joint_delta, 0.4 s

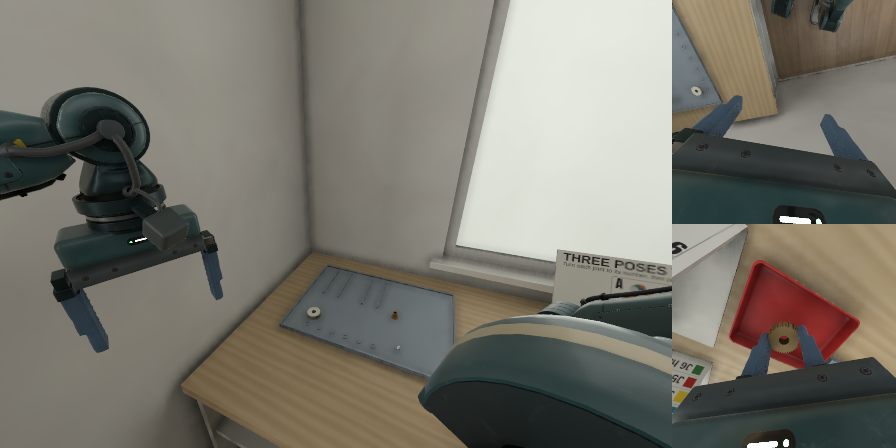R joints 60 133 -110 121 86 -44 10, 70 -540 54, 0 -1 -100, 40 92 -1, 37. L joints 110 2 -82 78 -71 102 -100, 412 -65 356, 0 0 -100, 0 100 0, 110. Torso joints 392. Base. Camera 98 -62 575, 68 -62 -40, -67 -74 0

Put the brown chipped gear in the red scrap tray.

R507475453495452536538492 B500500500
